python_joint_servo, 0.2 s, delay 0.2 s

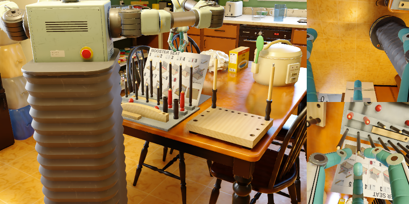R joints 88 69 -79 102 -132 124 129, 447 -424 344, -1 0 -100, 75 66 0, 25, tips 0 -21 147, 18 11 147, -18 11 147. L joints 115 43 -98 91 -114 122 -83, 511 254 465, 0 0 -100, 0 -100 0, 142, tips 0 82 147, 71 -41 147, -71 -41 147. Torso joints 471. Base. Camera -1241 -329 712, 93 2 -36, 2 -100 -2
right.servo_j([1.536, 1.209, -1.372, 1.787, -2.296, 2.157, 2.252])
right.gripper.move(0.025)
right.move_thumb(0.000, -0.021, 0.147)
right.move_index(0.018, 0.011, 0.147)
right.move_middle(-0.018, 0.011, 0.147)
left.servo_j([2.003, 0.744, -1.711, 1.595, -1.983, 2.125, -1.449])
left.gripper.move(0.142)
left.move_thumb(0.000, 0.082, 0.147)
left.move_index(0.071, -0.041, 0.147)
left.move_middle(-0.071, -0.041, 0.147)
torso.move(0.471)
base.move(0.000, 0.000, 0.000)

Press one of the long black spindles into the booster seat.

right.servo_j([1.444, 1.262, -1.352, 1.682, -2.292, 2.054, 2.311])
right.gripper.move(0.026)
